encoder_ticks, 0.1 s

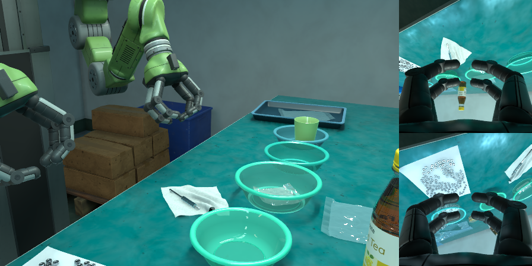R joints 33 -26 77 77 145 146 21, 469 -339 150, 41 18 -90, 13 96 25, 19, tips 18 -17 130, 18 18 131, -18 18 130, -18 -18 131. L joints -25 -29 61 100 44 -125 -44, 462 19 129, 47 -21 -86, 39 92 -1, 18, tips 18 17 131, 18 -17 131, -18 -17 131, -18 17 130. Torso joints 603. Camera 864 -633 354, -45 83 -31, 88 48 0
2423,1755,2928,2928,3696,3712,2285,19,18,-17,130,18,18,131,-18,18,130,-18,-18,131,1760,1723,2738,3182,2543,623,1548,18,18,17,131,18,-17,131,-18,-17,131,-18,17,130,603

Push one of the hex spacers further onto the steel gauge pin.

2423,1748,2947,2915,3698,3708,2288,19,18,-17,130,18,18,131,-18,18,130,-18,-18,130,1762,1727,2727,3202,2549,613,1552,18,18,18,130,18,-17,131,-18,-17,131,-18,16,130,600
